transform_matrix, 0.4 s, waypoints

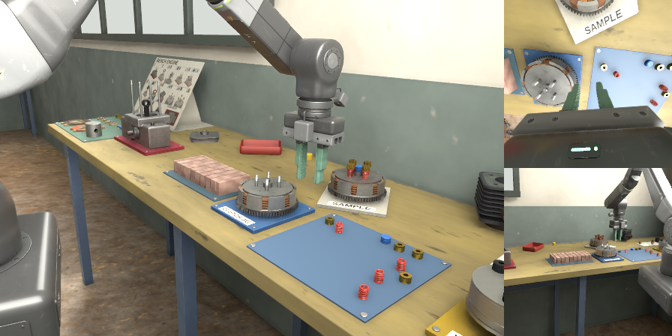R 637 89 99, -1 0 -100, 44 -90 0, 31. Base. Camera 215 -562 360, 39 87 -31, 91 -41 2
matrix: 0.899 0.439 -0.007 0.637 0.439 -0.899 0.001 0.089 -0.006 -0.004 -1.000 0.099; gripper: 0.031
base: 0.000 0.000 0.000

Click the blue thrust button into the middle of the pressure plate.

matrix: 0.729 0.684 -0.002 0.714 0.684 -0.729 -0.002 -0.040 -0.003 0.000 -1.000 0.057
